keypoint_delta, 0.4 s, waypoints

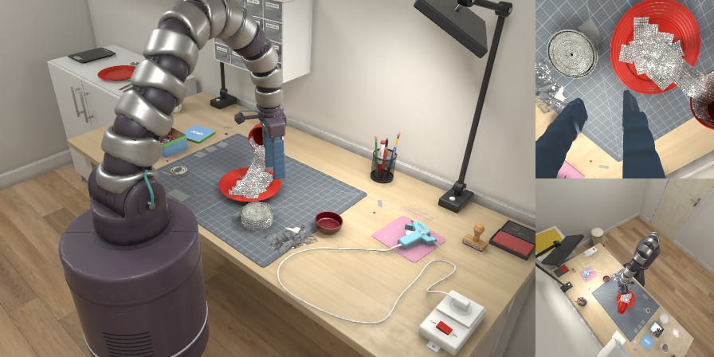R 7 772 1303, 3 100 7, -30 -6 95, 64. Camera 1665, 0 54 84, 100 1 0

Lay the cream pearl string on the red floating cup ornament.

R394501568490501501501498504
